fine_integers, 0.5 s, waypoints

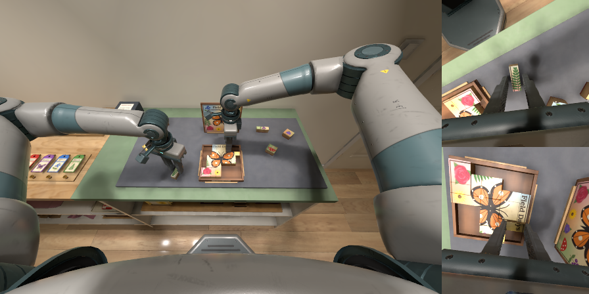R 561 -36 62, 0 0 -100, 100 0 0, 42. L 443 191 52, 0 0 -100, 34 94 0, 34. Base. Head 0 52. Camera 131 1 608, 61 0 -79, 0 -100 0
56116,-3644,6162,-22254,-22165,30,4223,44293,19118,5216,5351,30935,10,3423,0,0,0,-34,9082

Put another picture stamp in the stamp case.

56204,-3722,5594,-22286,-22202,-38,5723,44303,19048,4652,5353,30944,-5,23,10,5,2,-31,9081
